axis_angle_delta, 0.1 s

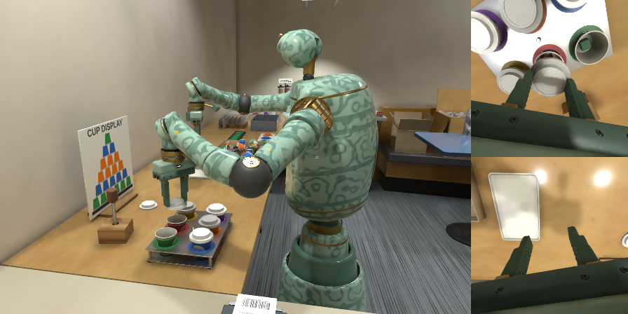R 541 -129 197, 0 0 -100, -24 97 0, 55. L 457 367 131, 1 0 -100, 61 79 1, 47. Base. Camera 113 1218 518, 18 -94 -28, -98 -19 -1

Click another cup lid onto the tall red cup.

right position: 0.0 0.0 0.0
left position: -0.1 0.0 -2.1; gripper: 4.4
base: 0.0 0.0 0.0
